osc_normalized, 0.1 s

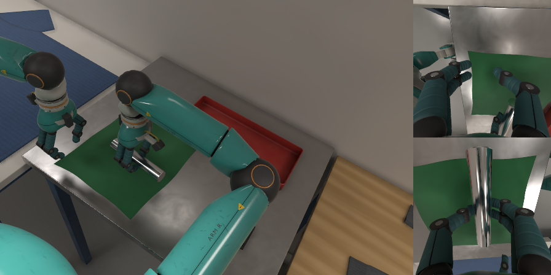R 455 -32 60, -1 -1 -100, -98 21 1, 22, tips 0 -20 144, 12 19 146, -12 19 146. L 406 139 65, 0 1 -100, 98 -19 0, 39, tips 0 29 145, 12 -27 146, -12 -27 146. Base. Camera 49 -288 725, 64 15 -75, 39 -91 15

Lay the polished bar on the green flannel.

[0.013, 0.088, -0.042, 0.007, -0.007, 0.014, 0.88, 0.000, 0.000, 0.000, 0.000, 0.000, 0.000, 0.000, 0.000, 0.000, 0.000, 0.000, 0.000, 0.000, 0.000, 0.000, 0.38, 0.000, 0.000, 0.000, 0.000, 0.000, 0.000, 0.000, 0.000, 0.000, 0.000, 0.000, 0.000]
